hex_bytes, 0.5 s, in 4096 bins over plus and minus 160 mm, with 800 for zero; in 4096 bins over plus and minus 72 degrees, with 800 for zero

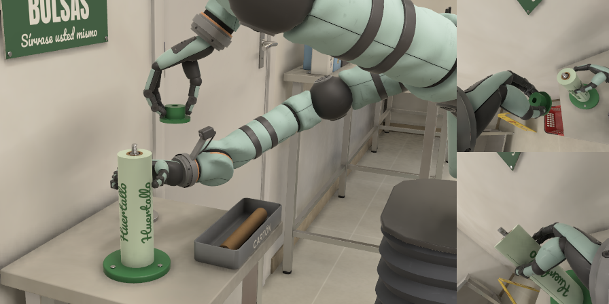R -152 360 990, -20 -1 -98, -98 1 20, 56, tips 13 3 105, 18 71 105, 3 71 105. L -78 211 915, -1 100 0, 99 1 17, 26, tips 13 -19 104, 17 -57 106, 4 -58 105. Base. Camera 519, 1 29 96, 100 -2 0

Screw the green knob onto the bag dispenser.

8037FA3798008008000DB7FC77D7FF8018A08017FE89E8029E56A28ED81380F5D5DFB8027E27F680080080080680D800800800800
